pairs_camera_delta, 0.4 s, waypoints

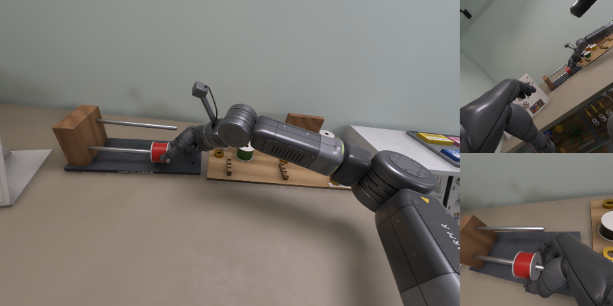R -166 -3 516, -84 53 11, -12 -37 92, 33, tips 16 13 124, 15 77 125, 6 45 62, -10 43 55, -22 42 50. L -333 158 -109, -9 40 91, -9 91 -41, 96, tips 15 12 123, 21 -106 124, 4 -106 125, -13 -107 122, -28 -104 102. Base. Head -24 20. Camera 1171, 13 -80 -59

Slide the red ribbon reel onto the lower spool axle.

R: position x=+0 y=+0 z=+0 rotation rx=+0.0 ry=-0.4 rz=-0.3 grip=+2 thumb thumb_x=+0 thumb_y=-1 thumb_z=+0 index index_x=+0 index_y=+2 index_z=+0 middle middle_x=+0 middle_y=+0 middle_z=+0 ring ring_x=+0 ring_y=-1 ring_z=+1 little little_x=+0 little_y=+0 little_z=+0 | L: position x=+0 y=+0 z=+0 | base forward=+0 left=+0 turn_left=+0.0
